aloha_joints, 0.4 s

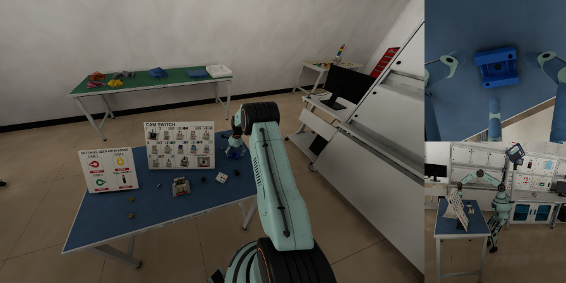R joints 32 53 74 5 47 53, 507 -326 41, 1 -1 -100, 4 -100 1, 83, tips 0 -50 146, 43 25 147, -43 24 147. Torso joints 290. Base. Camera 41 164 748, 61 -41 -68, -56 -83 0
[0.552, 0.922, 1.295, 0.086, 0.816, 0.923, 0.59, 0.000, -0.050, 0.146, 0.043, 0.025, 0.147, -0.043, 0.024, 0.147, 0.290, 0.000, 0.000, 0.000]

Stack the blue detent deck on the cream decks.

[0.549, 0.962, 1.290, 0.089, 0.779, 0.920, 0.59, 0.000, -0.050, 0.146, 0.043, 0.025, 0.147, -0.044, 0.025, 0.147, 0.290, 0.000, 0.000, 0.000]
